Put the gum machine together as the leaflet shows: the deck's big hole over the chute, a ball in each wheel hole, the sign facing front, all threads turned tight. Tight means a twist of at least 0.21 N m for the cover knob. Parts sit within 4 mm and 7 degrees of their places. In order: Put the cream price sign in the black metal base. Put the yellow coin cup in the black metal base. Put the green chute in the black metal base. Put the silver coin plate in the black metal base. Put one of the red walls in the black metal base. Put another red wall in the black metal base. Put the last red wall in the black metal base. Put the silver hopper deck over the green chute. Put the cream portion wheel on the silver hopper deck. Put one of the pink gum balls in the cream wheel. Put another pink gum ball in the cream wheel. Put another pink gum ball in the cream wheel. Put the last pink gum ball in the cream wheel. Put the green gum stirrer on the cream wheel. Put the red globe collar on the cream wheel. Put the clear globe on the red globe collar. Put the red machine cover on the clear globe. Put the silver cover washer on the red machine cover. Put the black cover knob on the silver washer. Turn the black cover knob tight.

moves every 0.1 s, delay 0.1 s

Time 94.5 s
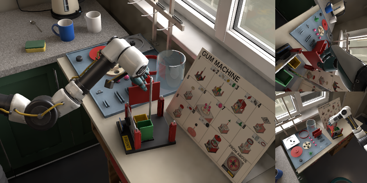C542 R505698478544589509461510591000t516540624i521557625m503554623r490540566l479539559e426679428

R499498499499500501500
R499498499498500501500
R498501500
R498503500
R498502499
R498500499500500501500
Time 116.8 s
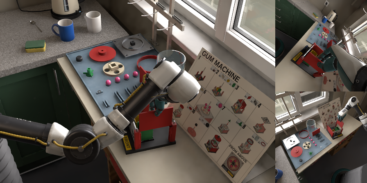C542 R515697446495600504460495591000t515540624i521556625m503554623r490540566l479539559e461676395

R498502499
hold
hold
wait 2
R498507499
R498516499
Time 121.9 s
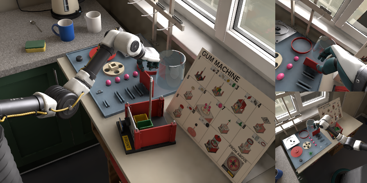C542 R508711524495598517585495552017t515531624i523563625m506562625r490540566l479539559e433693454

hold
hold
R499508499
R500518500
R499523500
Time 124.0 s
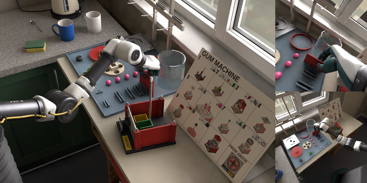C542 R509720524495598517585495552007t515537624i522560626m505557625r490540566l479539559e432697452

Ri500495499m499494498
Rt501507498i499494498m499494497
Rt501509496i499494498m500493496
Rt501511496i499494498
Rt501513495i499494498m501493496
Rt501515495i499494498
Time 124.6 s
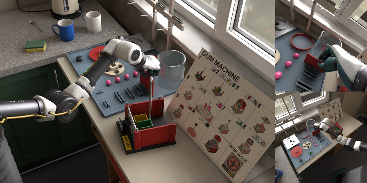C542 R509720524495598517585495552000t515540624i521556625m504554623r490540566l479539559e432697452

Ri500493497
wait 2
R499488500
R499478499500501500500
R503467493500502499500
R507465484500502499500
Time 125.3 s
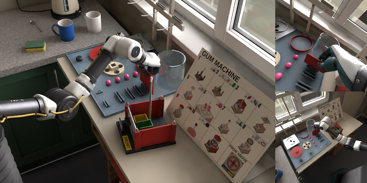C542 R509715524495598517586495551000t515540624i521556624m504554623r490540566l479539559e433695453

R515464470500503499500
R521466459500505499500
R524470453501506500500
R525473449501506500500
R524476447500506500500
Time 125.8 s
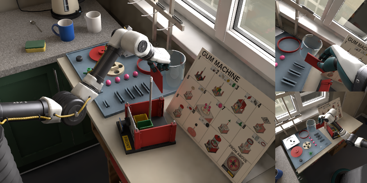C542 R519699506498598519589494545000t516540624i521556624m504554623r490540566l479539559e441693445

R522479446499506500500
R520482445499506500500
R518485444500505501500
R512490447500505501500
R504494452500504501500
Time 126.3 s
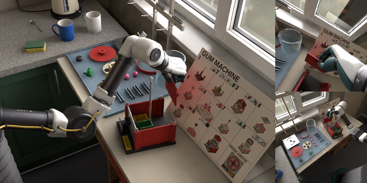C542 R530691478499598518593494536000t516540624i521556624m504554623r490540566l479539559e452691426

R493500467499503501500
R485503482
R486503494
R492501498
R497499499
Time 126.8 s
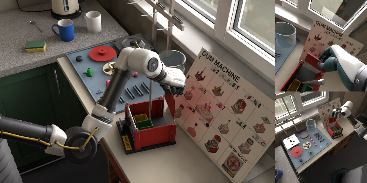C542 R527692466499598518595495532000t516540624i521556624m504554623r490540566l479539559e454693408

hold
hold
hold
hold
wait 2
R498500501499499501500
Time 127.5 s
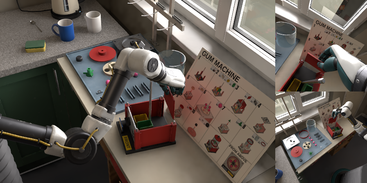C542 R527692466498598518595496532000t516540624i521556624m504554623r490540566l479539559e454693407

R498501501498498501500
R498502502497497502500
R498503502497496502500
R498504501
R498504501499499500500
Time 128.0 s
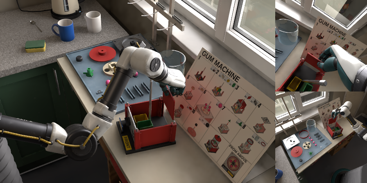C542 R527694467495599514593500537000t516540624i521556624m504554623r490540566l479539559e454692410

R498502501
R498500503
R498501500502500500500
R499502497505500501500
R499501495505500501500
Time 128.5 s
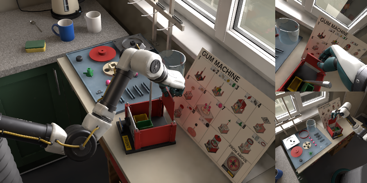C542 R526697467495599515593500537000t516540624i521556624m504554623r490540566l479539559e454693410

R499499496
hold
hold
hold
hold
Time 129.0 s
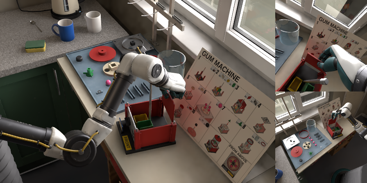C542 R527697467494598518593499537000t516540624i521556624m504554623r490540566l479539559e454693405

hold
hold
R499499499501499500500
R498501499
R498503499
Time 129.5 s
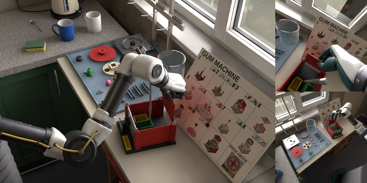C542 R527697466494598519593499537000t516540624i521556624m504554623r490540566l479539559e454693404

R498502500
hold
hold
hold
hold
R499497502497500499500
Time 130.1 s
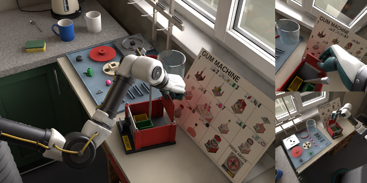C542 R527699467494598519593499538000t516540624i522556625m504554623r490540566l479539559e454693403

R498496504494500499500
R497496505495500499500
hold
hold
hold
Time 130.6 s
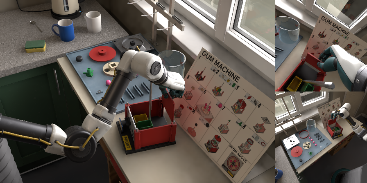C542 R526698468495599513593500538000t516540624i522556625m504554623r490540566l479539559e453694410

hold
hold
hold
hold
R498498499501499500500
R498498498502499500500
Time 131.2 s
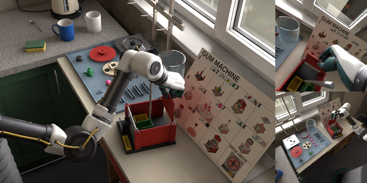C542 R526698468495599513593500538000t516540624i522556625m504554623r490540566l479539559e453694410

R500500496504499501500
R500501495505499501500
R499500496504500501500
hold
hold
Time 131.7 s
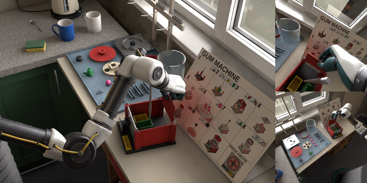C542 R527699466493598519592499539000t516540624i522556625m504554623r490540566l479539559e454693403

hold
hold
hold
R499506499
R499515499
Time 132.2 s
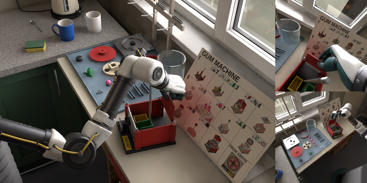C542 R527699467493598519592499539000t516540624i522556625m504554623r490540566l479539559e454693403

R499524500
R498527500
R498528500
R498525500
R499520500
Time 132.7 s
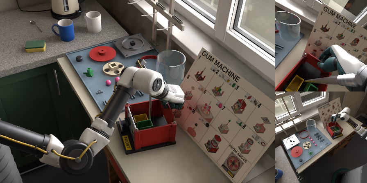C542 R527711466493598519592499539000t516540624i522556625m504554623r490540566l479539559e452698399

R499514500
R499507500
R498502500
hold
hold
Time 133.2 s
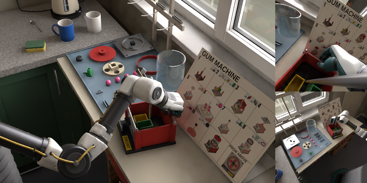C542 R527718466493598519592499539000t516540624i522556624m504554623r490540566l479539559e450700398

hold
Rt499502499i500498499m500498499
Rt500501500i500499500m500499500
Rt500498500i500502500m500502500
R499496499t500497500i500504500m500504500
R499488498t500493499i500507500m500507500
R500478496t500493500i501507501m501507502
R500466496i502502501m502504502
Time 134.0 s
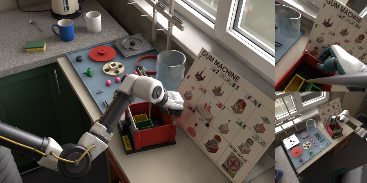C542 R527716466493598519592499539011t515534624i522562625m504559623r490540566l479539559e450700398

R500458499501500500500
R499453511503501501500m501500500
R496456526504503502500
R489468543505504502500
R483481553505504502500m500501500
